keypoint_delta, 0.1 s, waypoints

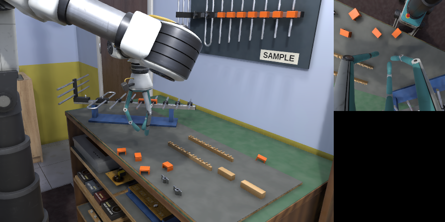R -86 370 911, 1 100 0, -48 0 88, 30, tips 0 -43 200, 10 6 200, -9 6 199. Base. Camera 453, 1 32 95, 100 -2 0

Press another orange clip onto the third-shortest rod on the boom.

R495523440488500499512500499i500500500m500500500 B500500500
